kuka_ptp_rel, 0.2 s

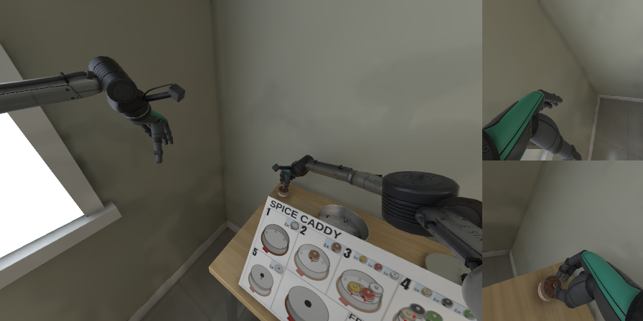R joints 78 35 -100 48 72 -33 33, 683 -323 937, 4 0 -100, 99 -10 4, 17, tips 14 31 125, 24 62 126, 6 62 125, -10 40 66, -21 39 60. L joints 114 45 -98 97 77 -73 55, 554 150 1237, 0 0 -100, -100 0 0, 96, tips 15 12 123, 21 -106 124, 4 -106 125, -13 -107 122, -28 -104 102. Torso joints 381. Base. Camera 98 -13 1462, 84 -13 -53, -15 -99 0

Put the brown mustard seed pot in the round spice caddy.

R: PTP_REL {A1 -1.38, A2 -0.97, A3 0.34, A4 -1.87, A5 0.21, A6 1.16, A7 -0.71}
R: GRIP(16.8)
L: PTP_REL {A1 0.02, A2 0.04, A3 0.01, A4 0.08, A5 -0.01, A6 -0.02, A7 0.03}
